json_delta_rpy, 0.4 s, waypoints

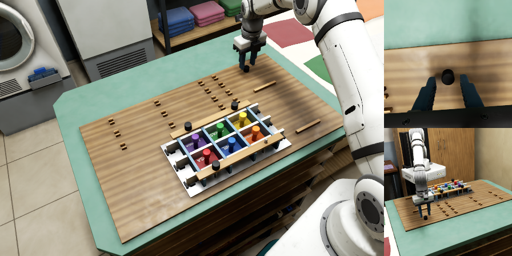R 666 -330 44, 0 -1 -100, -21 -98 1, 38. Base. Camera 119 373 719, 51 -39 -77, -65 -76 -5

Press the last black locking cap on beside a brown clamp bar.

{"arm": {"position": {"x": 0.3, "y": -0.4, "z": -16.8}, "rotation": {"roll": 0.5, "pitch": -0.4, "yaw": 0.0}}, "base": {"forward": 0.1, "left": 0.0, "turn_left": 0.0}}
